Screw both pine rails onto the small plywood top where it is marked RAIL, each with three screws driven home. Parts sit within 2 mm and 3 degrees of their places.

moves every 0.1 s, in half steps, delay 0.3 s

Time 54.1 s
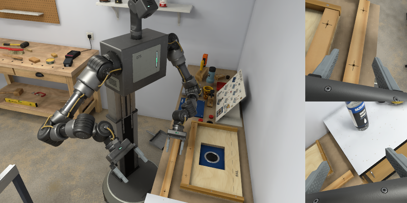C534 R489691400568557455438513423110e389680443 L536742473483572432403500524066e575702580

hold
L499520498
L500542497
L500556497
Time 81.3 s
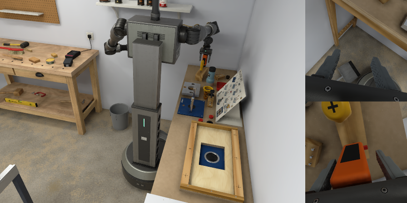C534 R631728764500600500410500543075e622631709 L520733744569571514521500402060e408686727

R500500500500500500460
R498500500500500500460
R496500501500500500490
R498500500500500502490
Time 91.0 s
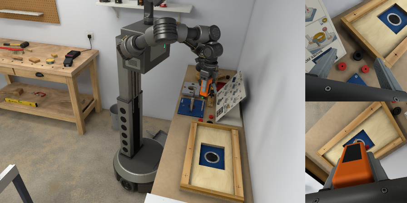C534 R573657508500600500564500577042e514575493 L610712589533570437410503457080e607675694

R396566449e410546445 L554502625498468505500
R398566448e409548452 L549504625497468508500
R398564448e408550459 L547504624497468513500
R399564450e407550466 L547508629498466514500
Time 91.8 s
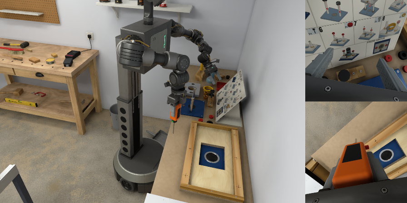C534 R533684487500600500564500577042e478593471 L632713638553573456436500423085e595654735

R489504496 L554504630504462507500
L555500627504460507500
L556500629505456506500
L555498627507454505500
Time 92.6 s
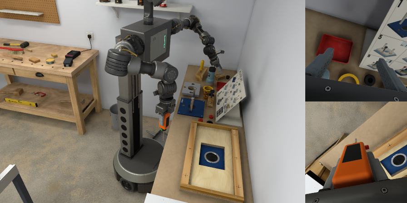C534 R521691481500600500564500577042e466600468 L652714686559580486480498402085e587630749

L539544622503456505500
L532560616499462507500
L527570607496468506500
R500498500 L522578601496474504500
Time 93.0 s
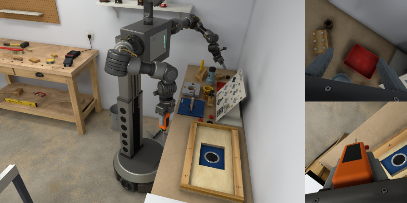C534 R521691481500600500564500577042e466600468 L662716711556582509514501401085e587629749

L518578589496478504500
L513566570497484504500
L507548550497490504500
L504526525499496503500
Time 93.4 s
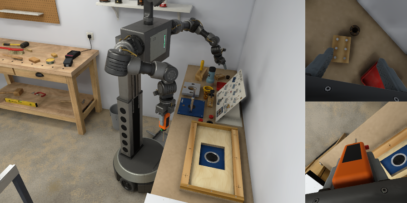C534 R521691481500600500564500577042e466600468 L670729737548585522540500409085e589637747

L500510509500498500500
hold
hold
hold
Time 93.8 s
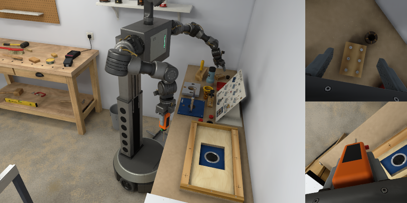C534 R521691481500600500564500577042e466600468 L672740748544587524548500412085e590644744

L500500500
hold
R499498498 L501500497
hold
hold
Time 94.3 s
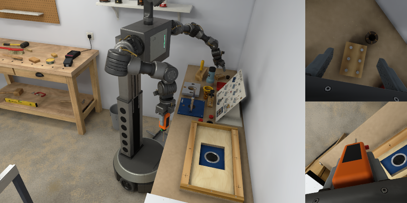C534 R521691481500600500564500577042e466600468 L671740748544586524548500412085e590645744

hold
hold
L510516506
L519534511
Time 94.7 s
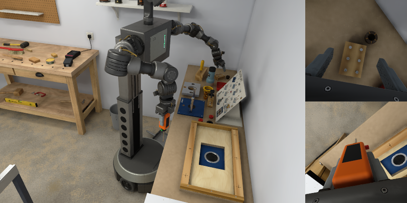C534 R521692481500600500564500577042e466600468 L672740747544586524548500412085e590645743

L525548510
L525550510
L517550507
L505548506
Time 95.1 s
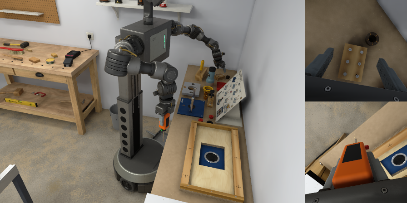C534 R520691481500600500564500577042e466600468 L674744749544587524548500412085e591648741

L501544502
L498540501
L500534500
L500528500
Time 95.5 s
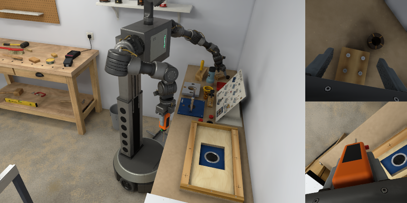C534 R521692481500600500564500577042e466600468 L677754750544587524548500412085e594658734

L500516500
hold
hold
L498500501500500500460
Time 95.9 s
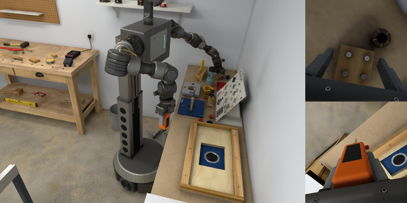C534 R521691481500600500564500577042e466600468 L677761750544587524548500412085e595663729

L498500501500500500460
L500500500500500500460
L501500502500500500460
L501500502500500500490
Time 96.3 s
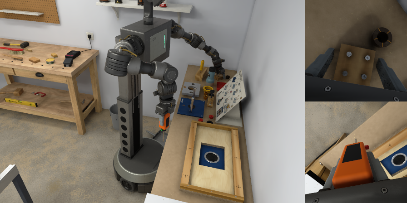C534 R521691481500600500564500577042e466600468 L677761750544586524548500412083e595664728

L500500500500500500490
L500500500500500500490
hold
hold
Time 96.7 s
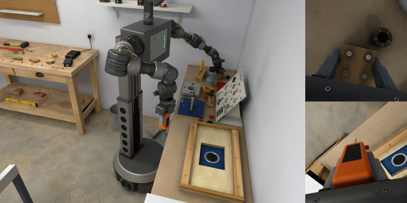C534 R521692481500600500564500577042e466600468 L677761750544586524548500412060e595664728

hold
hold
L500480500
L500456500
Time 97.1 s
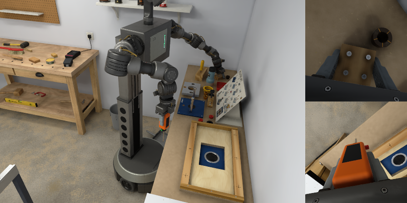C534 R521692481500600500564500577042e466600468 L677761750544586524548500412060e595664728

L500430500
L499414489500502500500
L502404463500506500500
L503400436498510501500
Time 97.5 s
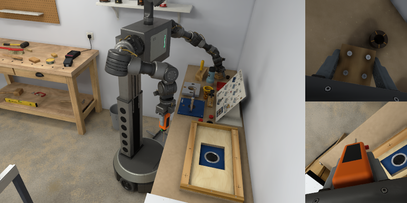C534 R521692481500600500564500577042e466600468 L677756750544586524548500412060e595661731

L505402412498514501500
L505402403500518500500
L498406398500522500500
L490410395498524501500
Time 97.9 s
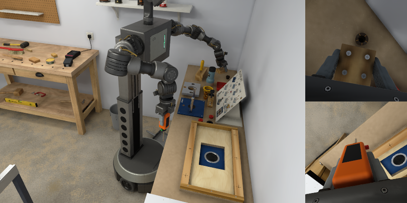C534 R521691481500600500564500577042e466600468 L677740743545586523545500411060e593648740

L481420391498528501500
L472426386498532501500
L462436380500538500500
L452446378501542502500
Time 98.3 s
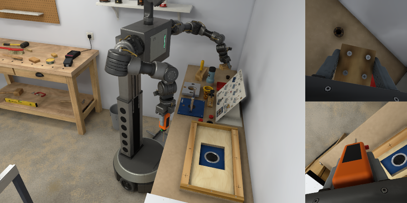C534 R521692481500600500564500577042e466600468 L677721724548586516532500405060e593639742

L444460376501544502500e512494492
L440472376498544501500
L434484374498544501500
L432494373498544501500
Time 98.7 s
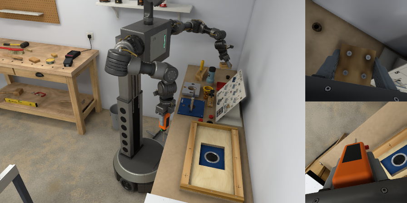C534 R521692481500600500564500577042e466600468 L668707698550586503504501400060e594636742

L435502371498542501500
L438510372499540503500
L440516371499536503500e545534435
L442518372500532500500e554514428
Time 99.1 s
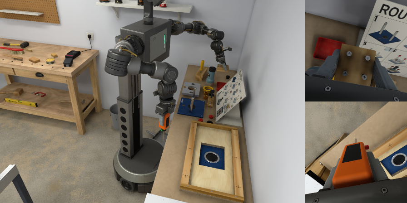C534 R521691481500600500564500577042e466600468 L655704673549586488475501403060e597639739

L445520373500530500500e557502418
L446522375500526500500e558502406
L448522374498524501500e553504397
L451524375498522501500e547506389
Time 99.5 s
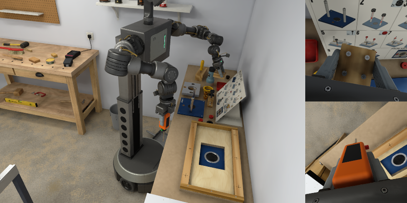C534 R521691481500600500564500577042e466600468 L645707651545586477454500411060e606645727

L452524374499520503500e544504382
L453524376500516500500e536508372
L452524374500514500500e525518367
L454524373500512500500e512526368
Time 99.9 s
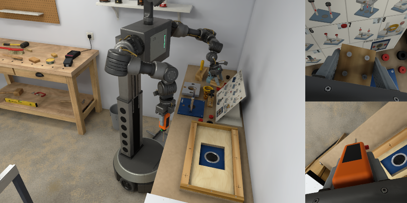C534 R521691481500600500564500577042e466600468 L633712622539587469438500421060e617646707

L457526374500512500500e502528374
L459526373500512500500
L462528376500512500500
L466530374498512501500
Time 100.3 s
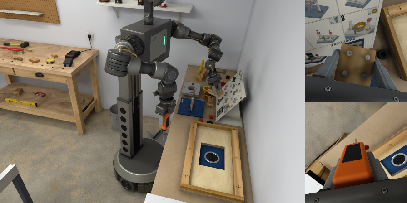C534 R521691481500600500564500577042e466600468 L625717596536587466431500427060e622649681

L470534374498514501500
L475538374500514500500e462530403
L477542375499514498500
L480546376497516499500
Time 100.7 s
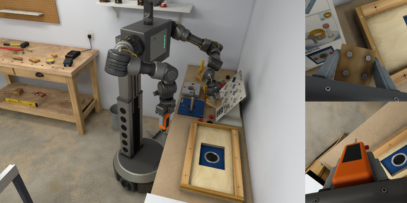C534 R521692481500600500564500577042e466600468 L617724571533587463425500434060e619655656

L487548377497518499500
L492552381498518501500
L496554394500516500500
L497554414499514498500
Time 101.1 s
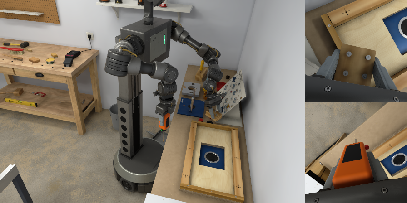C534 R521692481500600500564500577042e466600468 L613733545529587460419500442060e610660636

L498556447
L500558478497504499500
L503552496
L504540504
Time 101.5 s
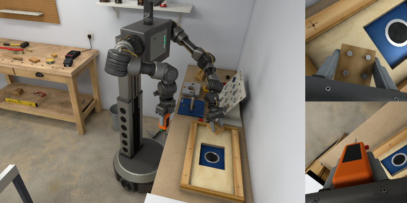C534 R521692481500600500564500577042e466600468 L612744525525587457413500451060e597662616

L502526504500500500500
L502518504
hold
L501502502
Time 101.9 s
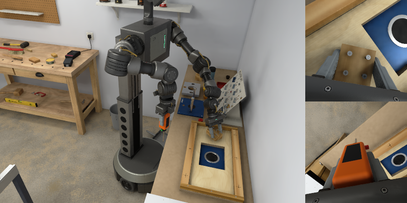C534 R521691481500600500564500577042e466600468 L612753523524586456412500452060e589666611

hold
hold
hold
L500498500
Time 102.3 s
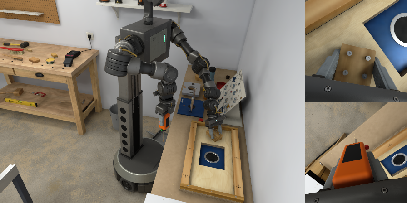C534 R521692481500600500564500577042e466600468 L612755523524586456412500452060e587667610

hold
hold
hold
hold
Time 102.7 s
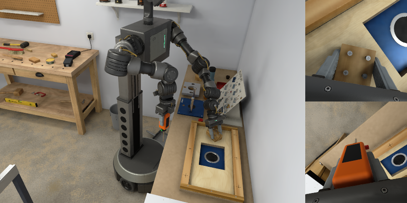C534 R521692481500600500564500577042e466600468 L612755523524586456412500452060e587667610

L501500502500500500520
hold
hold
hold
hold
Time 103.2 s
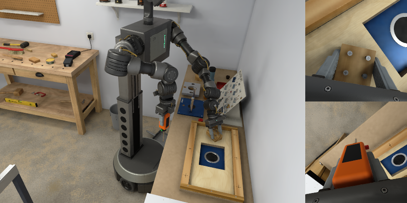C534 R521692481500600500564500577042e466600468 L612755523524586456412500452060e587667610

hold
hold
hold
hold
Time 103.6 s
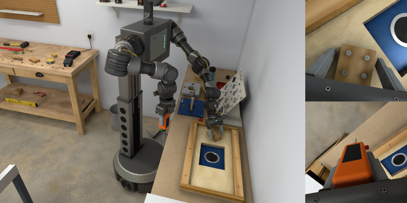C534 R521692481500600500564500577042e466600468 L612755523524587456412500452080e587667610

hold
L499498503
hold
hold
hold
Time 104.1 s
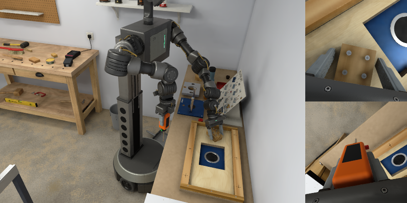C534 R521692481500600500564500577042e466600468 L612755523524587456412500452080e587667610

R524500512500494500500 L498476501
R552506523500488500500 L497450504
R581510536500482500500 L503426514
R596512544500480500500 L505422533500498500500
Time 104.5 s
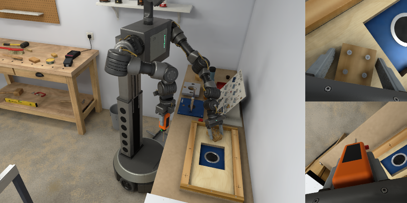C534 R521692481500600500564500577042e466600468 L612755523524587456412500452080e587667610

R608514551500478500500e621494527 L509420563497494499500
R614514553500476500500e625496535 L505426589496492497500
R614514553499474498500e622504542 L506432609496492497500
R614514553499474498500e613508546 L506436614496492497500
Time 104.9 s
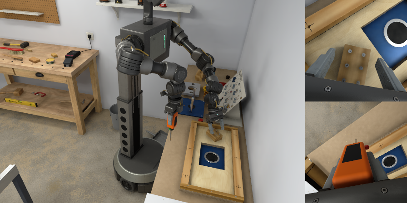C534 R534694486500600500555500584042e482599469 L612742526525586456413500451080e597662616

R614516553499474498500e614508557 L507438615496490496500
R615516552500474500500 L505440616496490496500
R615516552500474500500 L505440616496490497500
R616516552499474498500 L507442617496490497500
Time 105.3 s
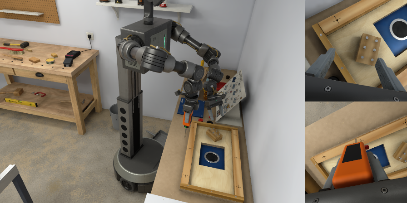C534 R557697497500600500540500592042e507599477 L613728545529584455415501447080e611658636

R614516553499474498500 L512444617496490496500
R613514551499474498500e591522593 L517448619496488496500e531444592
R607512547499476498500e583522599 L525454622494486496500e523436600
R597510541499478498500 L532460622493484495500
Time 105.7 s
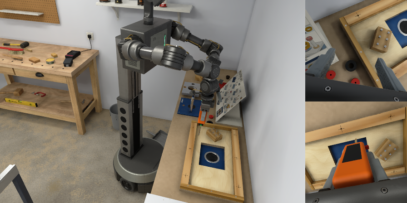C534 R580702507499600500522500597042e528603491 L614716568535582454419501441080e619654655

R580508534499482498500 L540470623493484495500
R560506526499486498500e542538571 L545474621492482493500
R533502512 L550482613492482493500
R511500504 L549488603492482493500
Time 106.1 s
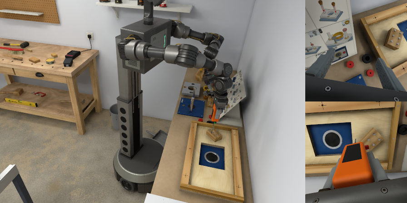C534 R600705516500600500507500600042e546608511 L618707589540579454424501435080e624645676

L545492580494484492500
L534496559495488494500
L518498531
hold
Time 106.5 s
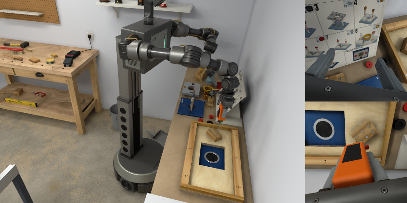C534 R611706521500600500499500600042e551614520 L629703615551573455433500425080e618643704

hold
hold
hold
hold
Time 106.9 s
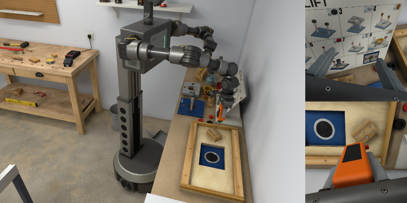C534 R610706520501600500499500600042e551614520 L634702623555571456437500422080e613643716

hold
R496498500
L498500501
hold
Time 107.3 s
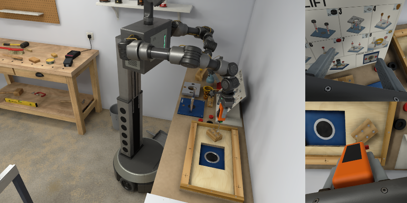C534 R610706520500600500499500600042e551614520 L633702623555571456437500422080e613644716

R500496500
hold
hold
R497510504
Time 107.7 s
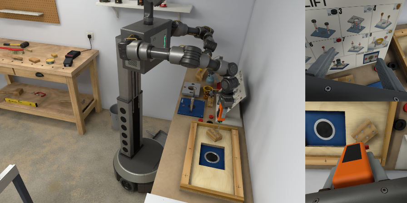C534 R610706520500600500499500600042e551613519 L633702623555571456437500422080e613644716

R496522504
R496526504
R498520501
R500516500
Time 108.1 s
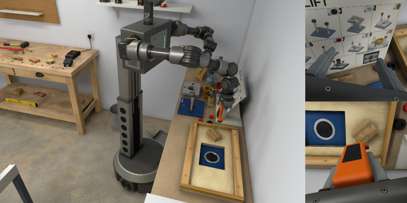C534 R610707520501600500499500600042e551614519 L633702623555571456437500422080e613644716

R498514501
R498510501
R498508501
hold
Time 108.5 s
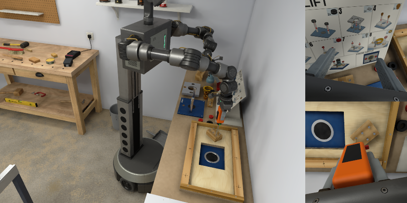C534 R610712521500600500499500600042e551617520 L633702623555571456437500422080e613644716

L501500497
hold
R500506500
hold
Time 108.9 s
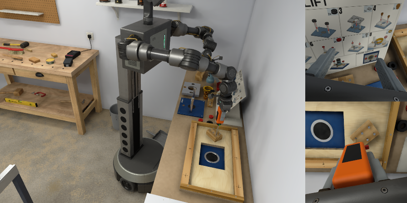C534 R609712521501600499499501600042e551618520 L633702623555571456437500422080e613644716

hold
hold
R500480500
R500452500
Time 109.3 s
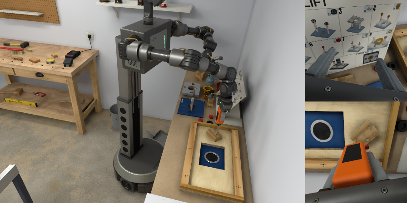C534 R610713521501600500499500600042e552618520 L633702623555571456437500422080e613644715

R502424499
R492418497
R465436484e471442461
R436464465e450452427
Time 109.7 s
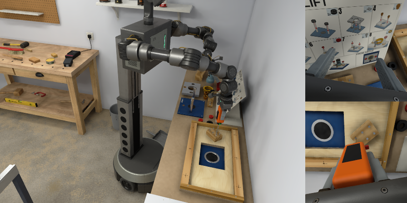C534 R610709521501600500499500600042e551616519 L633702623555571456437500422080e613644715

R410494449501502502500e434474405
R398512439e426488403
R393520438e419494406
R393518439e417496414
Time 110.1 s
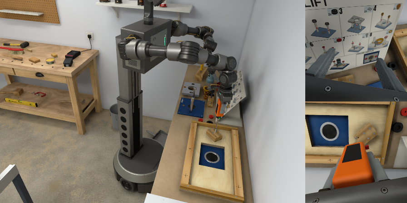C534 R606697519501600499499501600042e545605511 L633702623555571456437500422080e613643716

R394518441e413500421
R401518445e417500432
R417520455
R438518466501498502500
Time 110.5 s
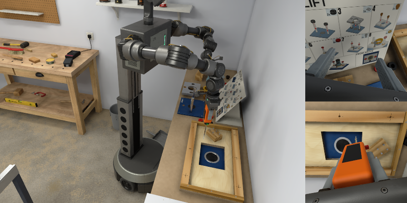C534 R583700506500600500500500600042e529603492 L633702622555571456437500422080e613644715

R464512482
hold
hold
hold
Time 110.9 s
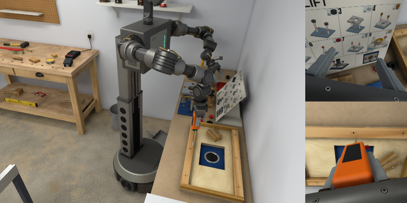C534 R566705496500600500500500600042e515604481 L633702623555571456437500422080e613643716

hold
hold
R499498498
R499498498
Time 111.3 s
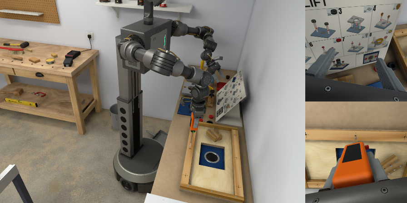C534 R565705496499600500499500600042e514605480 L633702623555571456437500422080e613643716

hold
R500498500
hold
hold
